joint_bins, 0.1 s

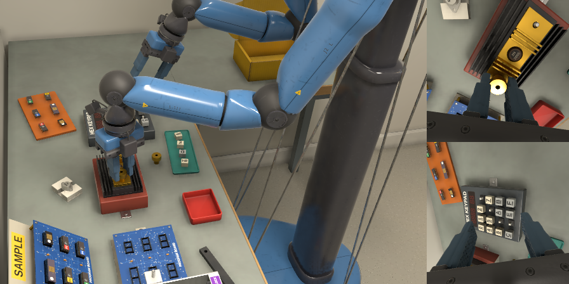R joints 6 -22 128 0 -80 -106, 393 -249 148, 45 -5 -89, -88 -18 -43, 67. L joints -19 17 82 0 -99 130, 516 66 97, 0 0 -100, -93 -36 0, 24. Torso joints 761. Base. Camera 633 949 895, -28 -73 -62, -95 29 8

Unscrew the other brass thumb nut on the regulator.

128 128 128 128 128 128 181 128 128 128 128 128 170 33 128 128 128 128
